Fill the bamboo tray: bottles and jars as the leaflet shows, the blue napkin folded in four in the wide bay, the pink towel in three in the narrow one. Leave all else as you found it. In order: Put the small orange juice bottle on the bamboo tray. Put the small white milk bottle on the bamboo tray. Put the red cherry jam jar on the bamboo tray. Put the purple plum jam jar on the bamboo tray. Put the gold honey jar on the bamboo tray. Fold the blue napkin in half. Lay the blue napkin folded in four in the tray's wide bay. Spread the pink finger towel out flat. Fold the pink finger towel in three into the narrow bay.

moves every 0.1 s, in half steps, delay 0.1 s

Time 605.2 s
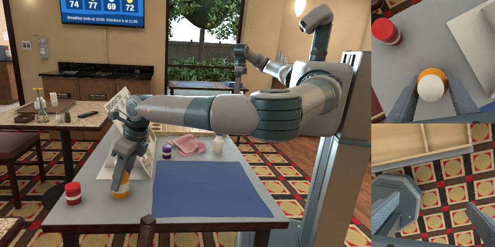C517 R581564614500600500527500596128e640519672 L453603414471595508527500596049e547529368

L502448500
L502418500
L502388502
L502370506e493458508
L503362510e491450511
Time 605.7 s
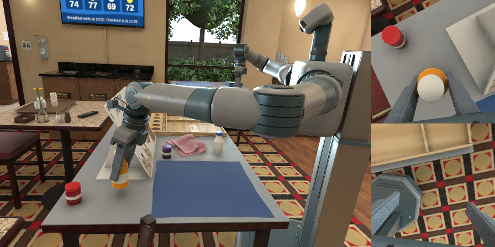C517 R581564614500600500527500596128e640519672 L453592414471595508527500596049e548526368

L503360514
L505362518
L504362526
L505366535
L505366542
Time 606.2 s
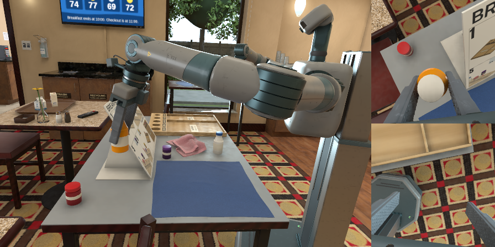C517 R581564614500600500527500596128e639519672 L453563417471595508527500596049e545516371

L507380561
L508398581e464446551
L510434601e462452555
L511470619
L512502629
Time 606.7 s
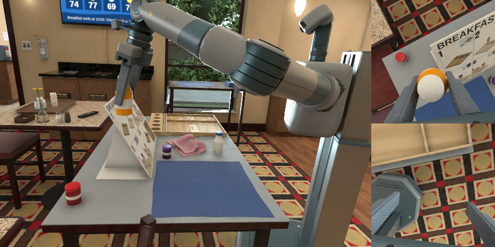C517 R581564614500600500527500596128e639519672 L454539431471595508526500596049e539506380

L512520633
L512528631
L512528631e455496569
L512528631e454494575
L512530631e454494581
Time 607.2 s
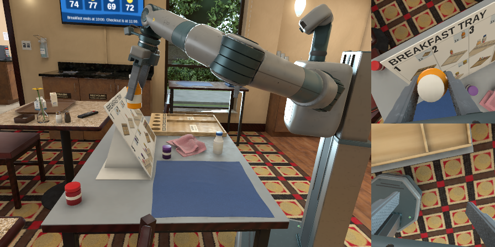C517 R581564614500600500527500596128e639519672 L456542456471595508526500596049e529504393

L512530631e455498585
L512530631e457500589
L512530629e459502595
L512528631e460504601
L512528629e464504606
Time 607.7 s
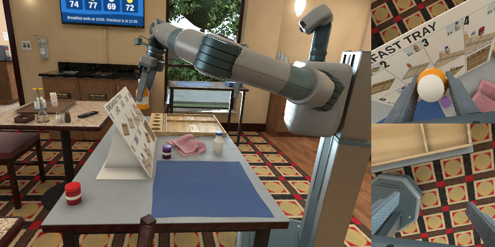C517 R581564614500600500527500596128e640519672 L458550488471596508526500596049e520503411

L512528631e468506610
L510530629e471508612
L512530629e475510616
L512532627e481512617
L512534627e487514619
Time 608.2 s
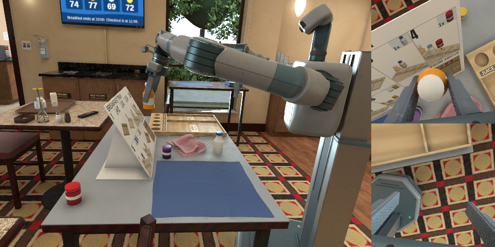C517 R581564614500600500527500596128e640519672 L460557517472596508526500596049e514504434

L511544623
L509558615
L510578601
L507594589
L506600575
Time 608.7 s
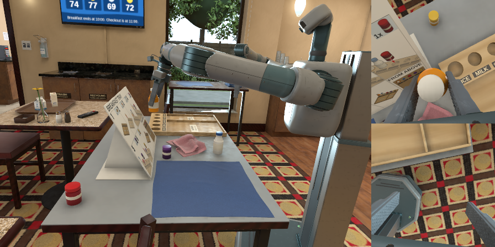C517 R582564615500600500527500596128e640519672 L462569543472596507526500596049e511509458

L505598563e503556568
L506582549
L505558535
L505532518
hold
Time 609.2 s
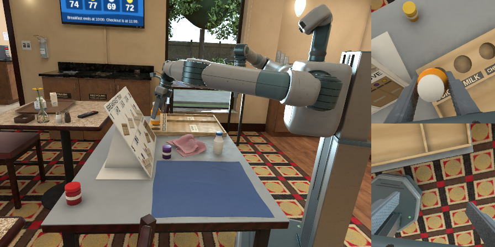C517 R582564614500600500527500596128e639519672 L463589557471595508527500596049e512520472

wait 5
L502494496
hold
hold
L504494496
hold
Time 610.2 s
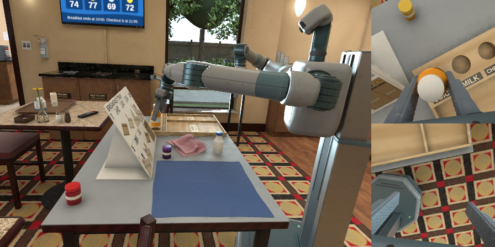C517 R582564614500600500527500596128e639519672 L463591558471595508527500596049e512521472

hold
L502496498
L500504500
L498514502
L498524502
L498528502
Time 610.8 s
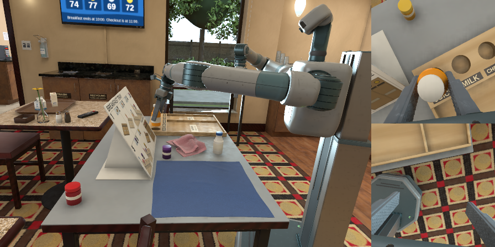C517 R582564614500600500527500596128e639519672 L463592558471595508527500596049e512522473

L500530502
L502528500
L502524498
L502520496
L502512496
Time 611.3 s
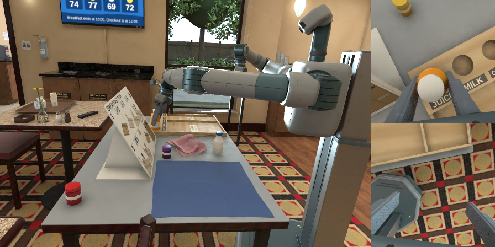C517 R582564614500600500527500596128e639519672 L463599559471595508527500596049e512526474

hold
hold
hold
L502496498500500500512
hold
